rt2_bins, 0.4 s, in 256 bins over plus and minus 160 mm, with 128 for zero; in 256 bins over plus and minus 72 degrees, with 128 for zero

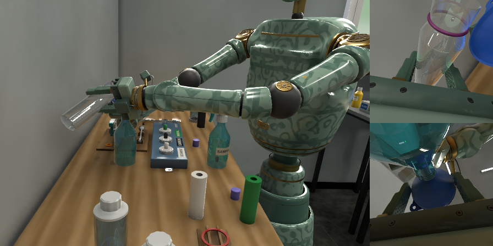R 649 -98 203, 28 80 53, -95 32 0, 81. L 748 -53 225, 75 -64 -17, -37 -20 -91, 49. Base. Camera 899 742 427, -46 -83 -31, -88 47 7

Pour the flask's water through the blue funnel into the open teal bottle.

0 128 128 128 128 128 128 70 127 128 128 128 128 128 147 128 128 128
